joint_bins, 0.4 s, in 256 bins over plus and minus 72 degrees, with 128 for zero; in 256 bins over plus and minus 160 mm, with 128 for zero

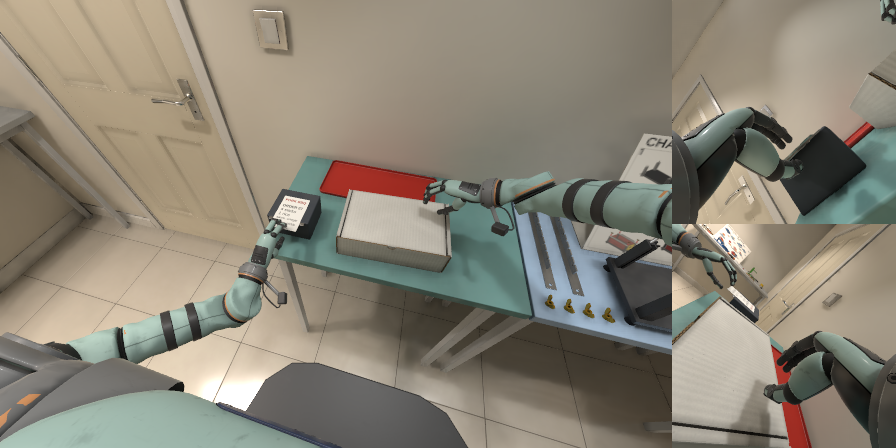R joints 85 42 -113 65 13 39 56, 582 -84 131, 14 39 -91, 29 86 41, 30, tips 13 18 105, 17 61 106, 3 60 106. L joints -1 47 -42 106 -72 -59 140, 437 273 77, 89 0 -46, -46 0 -89, 27, tips 13 -19 104, 18 -58 105, 4 -58 105. Torso joints 340. Base. Head 16 49. Camera 87 22 615, 60 18 -78, 28 -96 -1

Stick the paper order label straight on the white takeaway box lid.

128 128 128 129 128 128 128 52 128 129 128 128 127 128 128 128 128 132 127 129 124 128 131 128 42 128 126 128 128 134 128 128 132 128 128 128 128 128 128 128
